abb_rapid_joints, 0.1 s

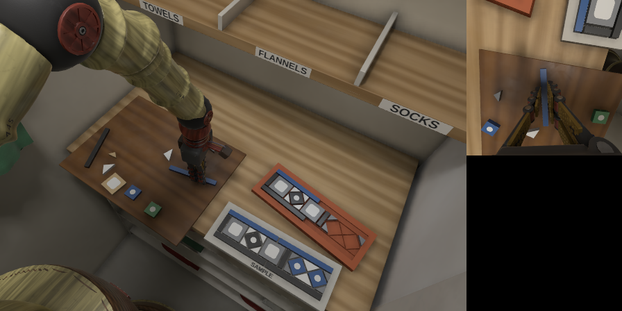R joints -2 24 39 90 0 27 -99, 565 16 34, 0 0 -100, -98 -18 0, 14. Torso joints 263. Base. Camera 193 -290 845, 49 27 -83, 52 -85 3
MoveAbsJ [-1.7,23.5,39.3,90.5,0.0,26.6,-98.9], vmax, fine, tool0;
g_MoveTo 13.7;
Set_torso [262.9];
Set_base [0.0,0.0,0.0];

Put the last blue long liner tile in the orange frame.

MoveAbsJ [-1.0,22.1,38.7,91.2,0.5,27.9,-99.7], vmax, fine, tool0;
g_MoveTo 10.5;
